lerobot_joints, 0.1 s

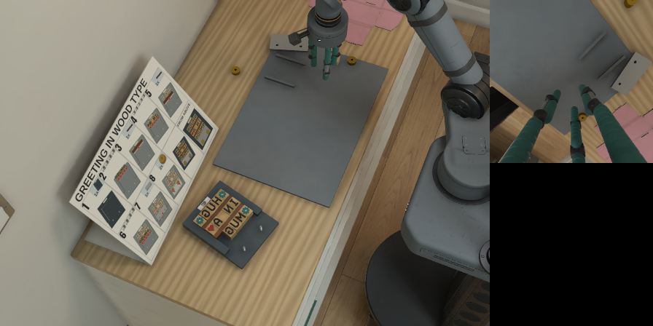R joints 69 -56 34 99 -14 55 64, 491 -233 91, 0 1 -100, 100 -5 0, 46. Torso joints 723. Base. Camera 142 825 1644, 24 -40 -88, -91 -41 -6
{"j1.pos": 69.2, "j2.pos": -55.8, "j3.pos": 34.1, "j4.pos": 98.7, "j5.pos": -13.8, "j6.pos": 55.3, "j7.pos": 64.0, "grip.pos": 36, "t1.pos": 723.1, "forward.pos": 0.0, "left.pos": 0.0, "turn_left.pos": 0.0}

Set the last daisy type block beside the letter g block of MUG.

{"j1.pos": 70.0, "j2.pos": -50.2, "j3.pos": 37.9, "j4.pos": 94.2, "j5.pos": -14.9, "j6.pos": 55.8, "j7.pos": 57.1, "grip.pos": 36, "t1.pos": 723.1, "forward.pos": 0.0, "left.pos": 0.0, "turn_left.pos": 0.0}
